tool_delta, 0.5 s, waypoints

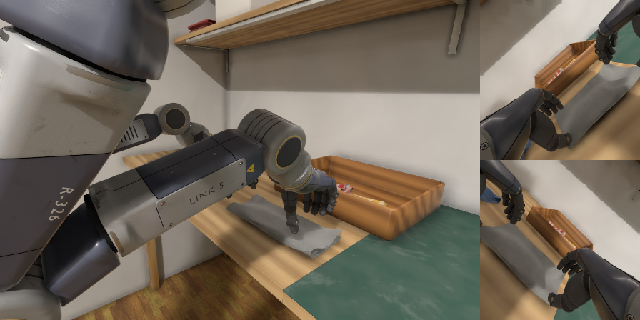R 123 238 452, 14 97 18, 60 -23 77, 50, tips 15 15 124, 21 79 125, 4 80 125, -13 80 122, -27 81 109. L 3 238 600, 21 97 10, -88 23 -42, 50, tips 15 -14 125, 21 -79 125, 3 -79 126, -13 -80 121, -28 -81 109. Base. Camera 1070, 0 27 96, 100 -1 0

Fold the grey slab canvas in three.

R501491518500500499490t500506500i500496500m500495500r500495500l500496500 L498509519500500501489t500494500i500504500m501505500r500505500l500504500 B500500500
